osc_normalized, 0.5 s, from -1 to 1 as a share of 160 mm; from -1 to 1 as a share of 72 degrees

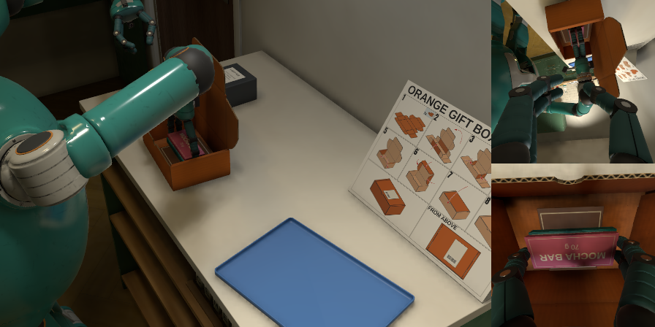R 474 53 49, -1 0 -100, 22 98 0, 126, tips 0 -73 145, 12 70 146, -12 69 146. L 495 263 250, -20 -83 -51, 91 -35 21, 30, tips 0 24 146, 12 -23 147, -12 -23 147. Base. Camera -221 -1065 947, 50 63 -60, 77 -63 -1

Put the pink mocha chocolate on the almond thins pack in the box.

[-0.004, -0.022, 0.308, 0.000, 0.000, 0.000, -1.00, 0.000, -0.089, -0.027, 0.000, 0.072, -0.019, 0.000, 0.092, -0.019, 0.000, 0.000, 0.000, 0.000, 0.000, 0.000, 0.52, 0.000, 0.000, 0.000, 0.000, 0.000, 0.000, 0.000, 0.000, 0.000, 0.000, 0.000, 0.000]
